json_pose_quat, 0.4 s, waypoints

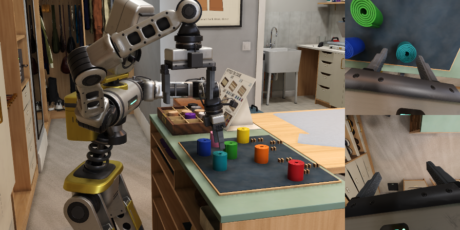R 379 -414 390, 0 0 -100, 81 59 0, 110. L 422 85 111, 16 6 -98, 32 -95 -1, 70. Base. Camera 532 -1431 602, -18 95 -24, 98 19 -1
{"right": {"position": [0.379, -0.414, 0.390], "rotation": [0.000, 0.454, 0.891, 0.001], "gripper": 0.110}, "left": {"position": [0.422, 0.085, 0.111], "rotation": [0.019, -0.983, -0.159, -0.086], "gripper": 0.070}, "base": [0.000, 0.000, 0.000]}

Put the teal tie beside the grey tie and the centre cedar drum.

{"right": {"position": [0.378, -0.413, 0.391]}, "left": {"position": [0.428, 0.070, 0.109], "rotation": [0.010, -0.986, -0.143, -0.084]}}
